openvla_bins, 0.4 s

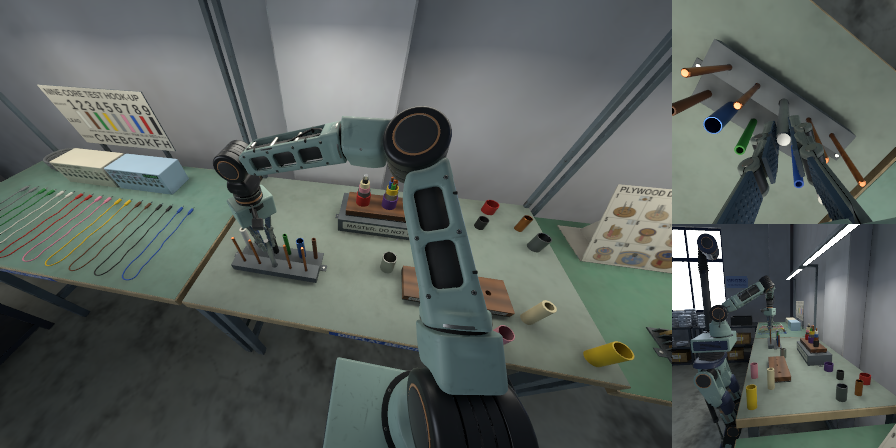R -209 57 674, -1 66 75, -77 47 -43, 15. Base. Head 10 48. Camera 1553, 0 -67 -74

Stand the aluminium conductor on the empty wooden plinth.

134 85 79 128 128 128 15 128 128 128 128 128
